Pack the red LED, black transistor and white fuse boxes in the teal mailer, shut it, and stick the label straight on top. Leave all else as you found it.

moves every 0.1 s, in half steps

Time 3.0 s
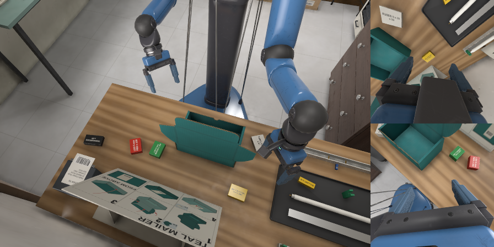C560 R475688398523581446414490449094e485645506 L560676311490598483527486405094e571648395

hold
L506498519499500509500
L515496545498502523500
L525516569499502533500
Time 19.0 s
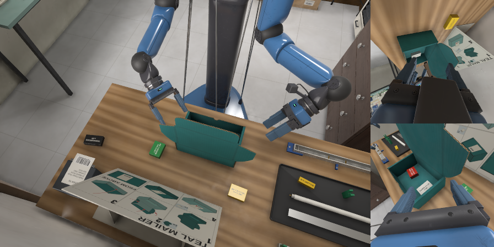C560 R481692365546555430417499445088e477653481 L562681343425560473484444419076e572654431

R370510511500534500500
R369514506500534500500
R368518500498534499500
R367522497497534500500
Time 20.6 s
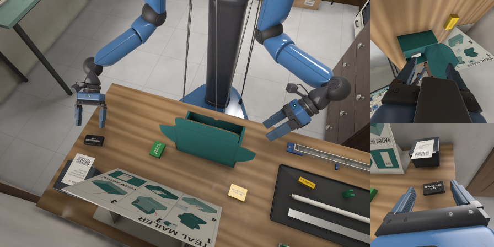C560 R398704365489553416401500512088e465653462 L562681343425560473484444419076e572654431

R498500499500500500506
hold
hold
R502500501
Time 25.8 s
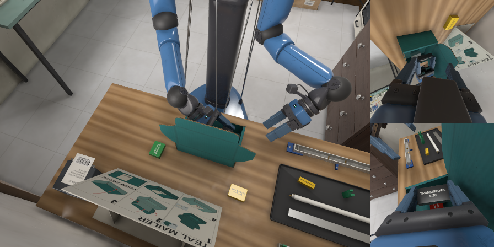C560 R532696345573553458450500413074e477651448 L562681343425560473484444419076e572654431

hold
hold
R503528500
R505554496
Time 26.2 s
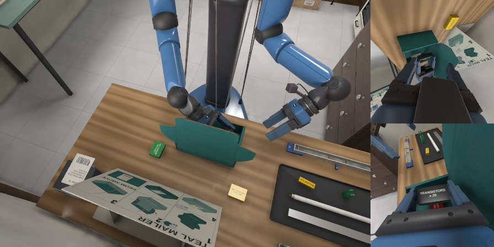C560 R532697345573553458450500413074e477651447 L562681343425560473484444419076e572654431

R506560495
R504556498
R503540500
R502524501
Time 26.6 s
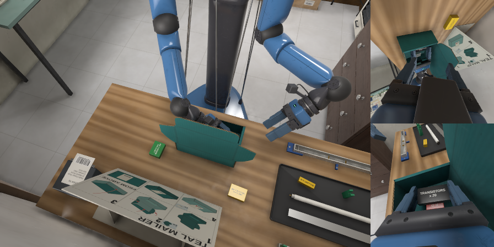C560 R533711344574553458450500413074e478649442 L562681343425560473484444419076e572654431

R500510500
hold
R500500500
hold
R500500500500500500513
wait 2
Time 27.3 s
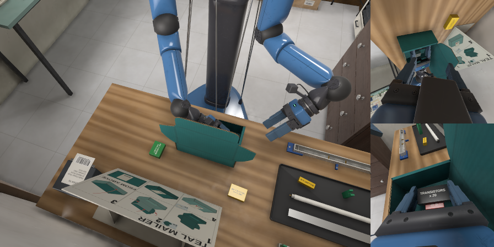C560 R533712344573553458450500413074e478649441 L562681343425560473484444419076e572654431

hold
hold
hold
R499496502
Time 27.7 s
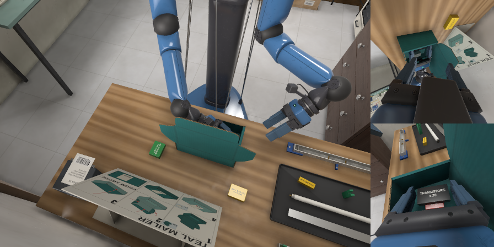C560 R533712344573553458450500413087e478649441 L562681343425560473484444419076e572654431

R498470503
R494444508
R500436527
R508440545
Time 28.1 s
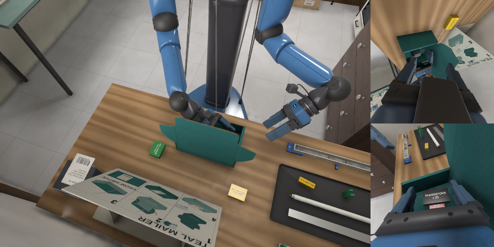C560 R533702347573553458450500413087e477651448 L562681343425560473484444419076e572654431

R511454547
R512472535
R509488519
hold
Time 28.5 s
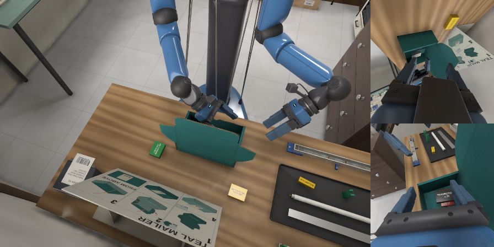C560 R535695355573553457450500413087e476653457 L562681343425560473484444419076e572654431

hold
hold
hold
B496503500
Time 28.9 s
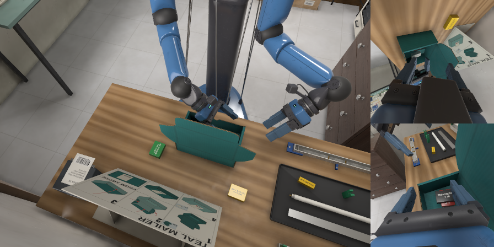C560 R535695354573553458450500413087e476653457 L562681343425560473484444419076e572654431

B488507500
B480512500
B474516501
B468521501
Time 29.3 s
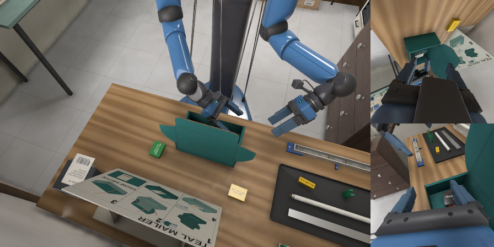C560 R542695359574553458450500413087e483653462 L569681348425560473484444419076e579654436

B463523501
R502498501 B460525501
B458526501
B459526500
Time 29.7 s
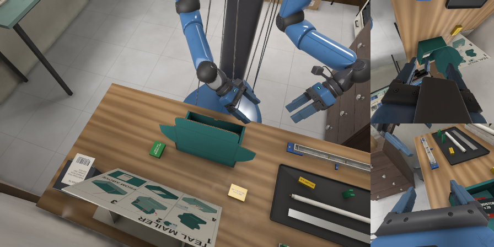C560 R557695370574553458450500413087e501653474 L585681359425560473485444419076e596654448

B461524500
B464522501
B468519501
B475516500
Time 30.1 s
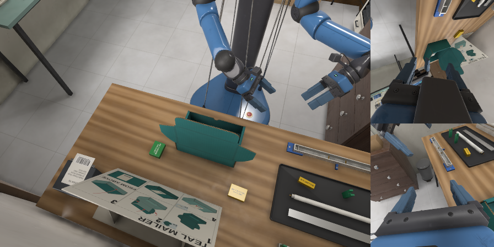C560 R576695383574553458451500413087e516653485 L603681372425560472485444419076e612654460

B482512500
B490507500
hold
hold
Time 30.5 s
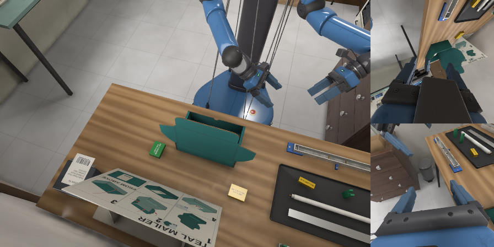C560 R581695387573553458451499413087e521653489 L608681376425560472485444419076e617654463

hold
hold
hold
hold
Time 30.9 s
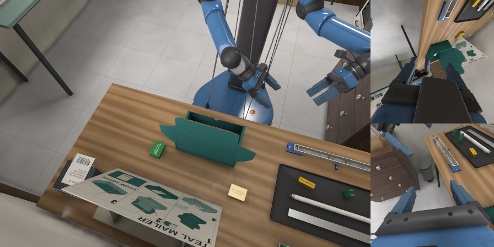C560 R580695386574553458451500413087e521653489 L607681375425560472485444419076e617654463

hold
hold
hold
R498502499 L498502499
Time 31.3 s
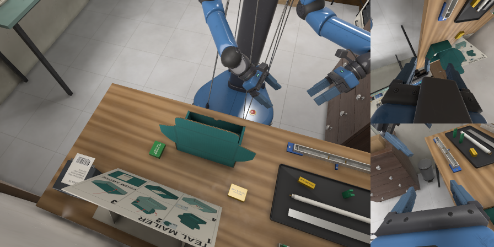C560 R580695387574553458451500413087e521653489 L607681375425560472485444419076e617654463

R500512500e500514500 L500512500e500514500
R502530501e500532500 L502530501e500532500
R502544501e500542500 L502544501e500542500
R500550500e500542500 L500550500e499542502
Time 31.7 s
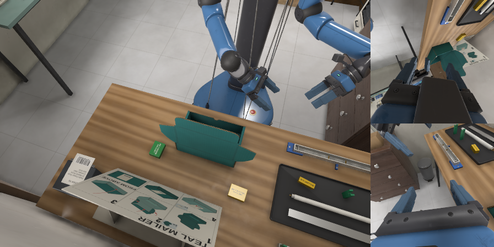C560 R580700387574553458451500413087e521658489 L608686375425560472485444419076e617659463

R498548499e500540500 L498548499e499540502
R500544500e500540500 L500544500e500540500
R500538500e500540500 L500538500e500540500
R500530500e499540502 L500530500e500540500
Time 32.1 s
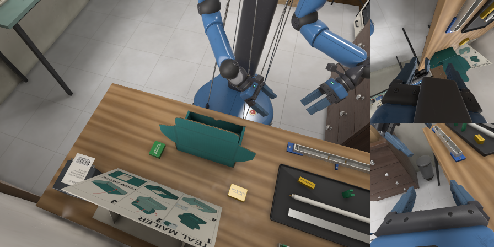C560 R580711387574553458451500413087e521667488 L607697375425560473485444419076e617668463

R500516500e499532502 L500516500e500532500
hold
hold
hold
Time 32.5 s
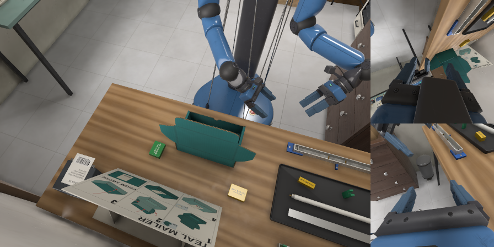C560 R580714386574553458451500413087e521672489 L607700375425560472485444419076e617672463

hold
R497494500499500502460 L498500499498502499463
R486466495489496505460 L490496490491512499500
R470436491478492511460 L481488479481522499500
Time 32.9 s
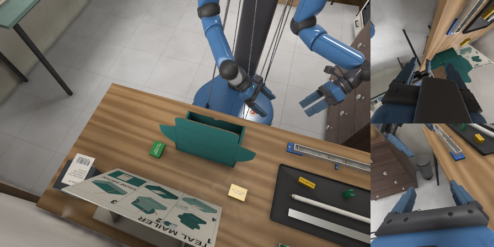C560 R579710386573553457452496413080e521672489 L607699374424560474481441421076e617672462

R443424484460484523460 L471484472470532498500
R421422476444478534500 L464480465462540498500
R409426473437474544500 L459478461462542498500
R403430471434472552500 L460478460461542497500
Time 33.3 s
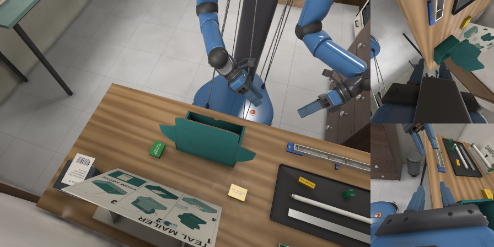C560 R563693382568552448472452417040e519672492 L599695367419555481461424447039e621672453

R397434469434472556500 L462478461461544497500
R397438469436470560500 L460478462461544497500
R396442466440468565500 L460478462460542498500
R398446465443466570500 L462478461460542498500
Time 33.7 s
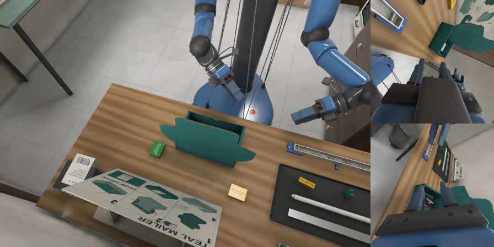C560 R540679375557552437520416449040e517671488 L590691358415552493448415488039e623670440

R399452466449464572500 L462478461461542497500
R400458464454464573500 L462480461461542497500
R402464463457460575500 L462480461461544497500
R403468464463458577500 L463480462461544497500
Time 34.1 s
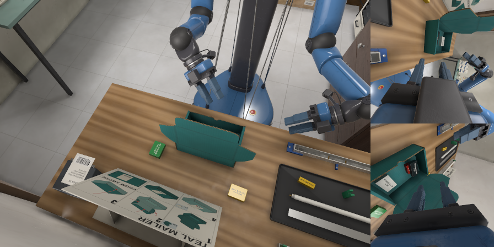C560 R518670367546557431574433493040e512669478 L581686349416554505450419532039e622665425

R403474464469454576500 L463480462460542498500
R404482462476448573500 L464480460458542497500
R405488461481444572500 L464480460459542496500
R407494462486440568500 L463480459461542497500
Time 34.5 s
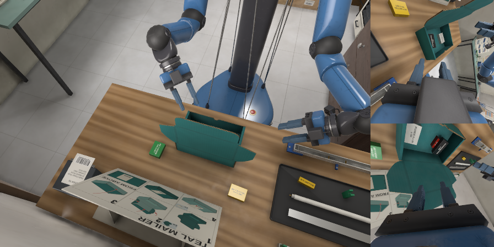C560 R496665359537567435592485537040e502662463 L573682340421559515466436569039e619658411

R413502464494436561500 L463480459461544497500
R418506464499434553500 L464480460459544496500
R430510468504438539500 L464480458458542497500
R446510477510444527500 L464482458460542498500
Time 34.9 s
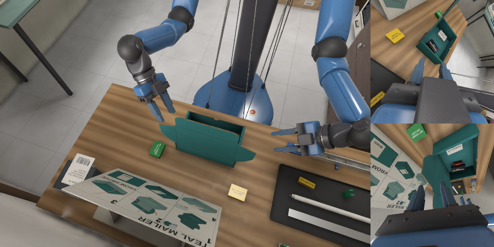C560 R480667352536579450567516573040e490648446 L565678332427565521490459591039e613647397

R460510484514456515500 L464482460461542497500
R472508488517468504500 L466480461462540498500
R482506495520478497500 L473482466467534499500
R490502500519486494500 L478486472472528498500
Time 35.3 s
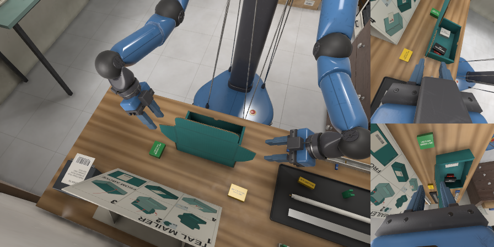C560 R471669348543586474538508592040e483630433 L557674322436573523522489597039e607635388

R497502505515492496500 L484490481480520498500
R499498504510494497500 L490492490487514498500
R502498504 L496496495
R500498503501500498500
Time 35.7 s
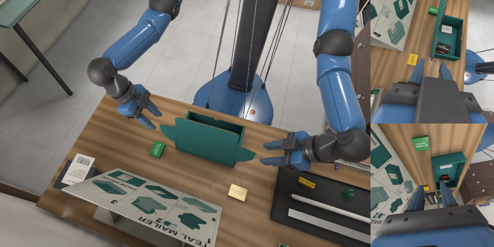C560 R471669349547587484533500594040e480622429 L554672319440577522534499594039e604631385

hold
hold
R510518500 L487514508
R519536501 L472528515500502500500
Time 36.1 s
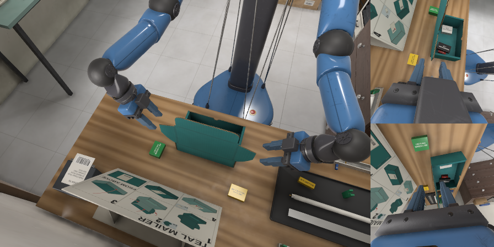C560 R471671349547586484533499594040e481623429 L553673320440577522533499594039e604631385

R523542499500502500500 L470536515
R522538493 L472536512
R519532494 L476530510
R512522496 L483520507
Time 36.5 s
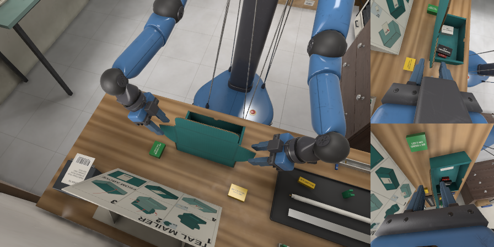C560 R476679348548586483534499594040e483626429 L547681323440577523534499594039e601633387

R507512497 L492510504
hold
L500498500
hold
hold
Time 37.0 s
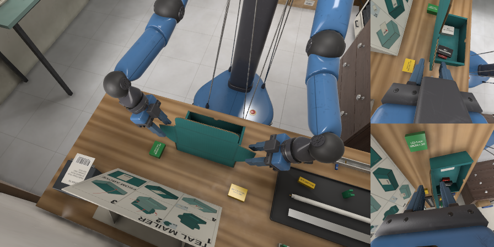C560 R477681347547586483534499594040e484626429 L546683323440577523534499594039e600633387

hold
R502498501500500500460 L500500500500500500460
hold
hold
R499500502
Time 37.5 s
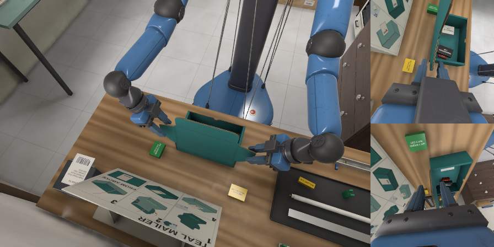C560 R477681347547586483534499594040e484626429 L546683323440577523534499594028e600633387

hold
hold
hold
hold
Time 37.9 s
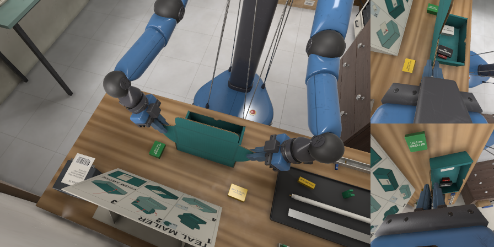C560 R477681348547586483534499594007e484626429 L546683323440577523534499594006e600633387

hold
hold
R502498501499504502500 L500498503499494502500
R504496505499514502500 L501496506497486500500
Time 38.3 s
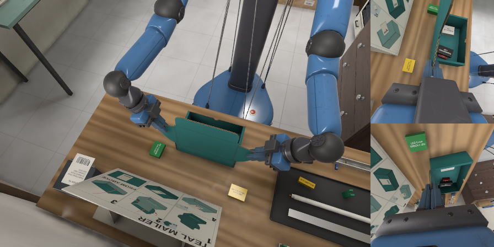C560 R477681348547587482535500594005e484627430 L546683323439577521532499595006e601634388

R505498511499526502500 L502496511497476500500
R507498515497536500500 L503498517497466500500
R512498518498544499500 L502500521499456502500
R515500518498550499500 L502498526499448502500
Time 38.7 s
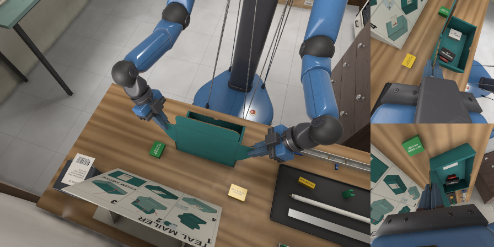C560 R478681350540587470559501581005e489642439 L546682326436577504507501600006e603649401

R517500517497558500500 L498500528499442502500
R520500517496566499500 L492502529498436503500
R524502514494570498500 L488504531497432505500
R527504514491568499500 L485504531494430505500
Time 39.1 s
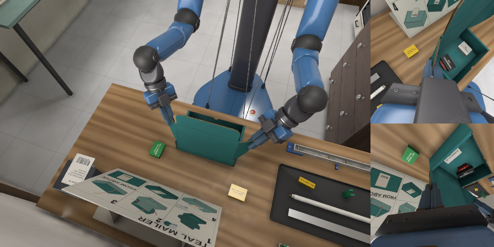C560 R482681354520585452590503543005e499656453 L546683332441575472459502591006e605663421

R530504513487568498500 L484506530490432508500
R531506512484568499500 L484506530488432511500
R529508511482564497500 L484508530488434514500
R529510511478562497500 L483512527484438516500
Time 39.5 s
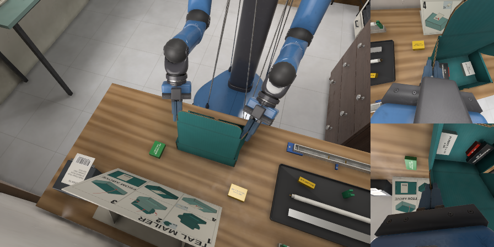C560 R488682357493579439600504492005e510665465 L543684339459568439418503558006e606669440

R527516514468552500500 L487516525476448520500
R522522521461536504500 L493524527468464521500
R516530526457520509500 L500528527459482520500
R512532525458504515500 L504530525457496516500
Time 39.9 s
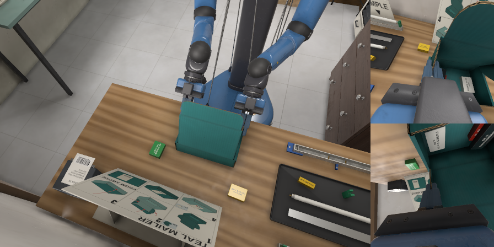C560 R492686361471559424593499463002e517671483 L542688344471544415405499532006e612672453

R507530522464496516500 L505528521460502511500
R503526517474496513500 L505524513468504507500
R503520510482498512500 L503520510479504505500
R504514505490498508500 L501514506488504504500
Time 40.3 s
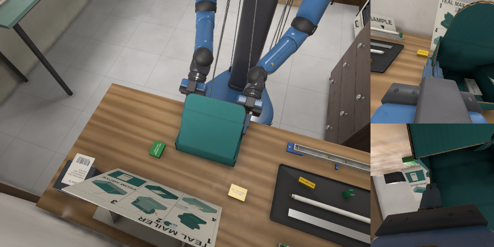C560 R493690365469538413594499466002e518672496 L543693347467522408406500533006e617672459

R502510504495498504500 L499508504
L498504503498502499500
L499502502
L500502500500500500500
